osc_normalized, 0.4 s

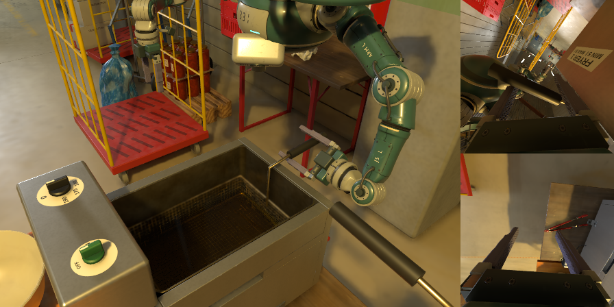R 319 -260 240, 0 0 -100, 0 100 0, 80. L 174 240 228, 0 -100 0, 78 0 -63, 73. Camera 749 774 766, -46 -66 -60, -81 58 -1

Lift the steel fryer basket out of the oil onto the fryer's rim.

[0.000, 0.000, 0.000, 0.000, 0.000, 0.000, -1.00, 0.000, 0.000, 0.000, 0.000, 0.000, 0.000, -0.48]
